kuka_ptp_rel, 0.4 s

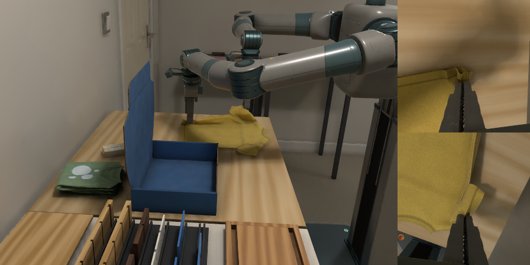R joints 87 32 -95 128 -96 87 -97, 452 -105 87, 0 0 -100, 23 -97 0, 3. L joints 76 11 -83 76 80 -78 68, 675 -58 34, 2 -24 -97, 9 -97 24, 3. Torso joints 698. Base. Camera 581 1382 557, 4 -93 -37, -100 -5 3

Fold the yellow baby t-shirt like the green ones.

R: PTP_REL {A1 1.07, A2 -3.71, A3 1.00, A4 -1.19, A5 1.84, A6 0.74, A7 8.88}
R: GRIP(3.8)
L: PTP_REL {A1 -2.34, A2 4.02, A3 2.33, A4 3.53, A5 0.55, A6 4.12, A7 -1.60}
L: GRIP(4.4)
SET_torso({t1 5.0})
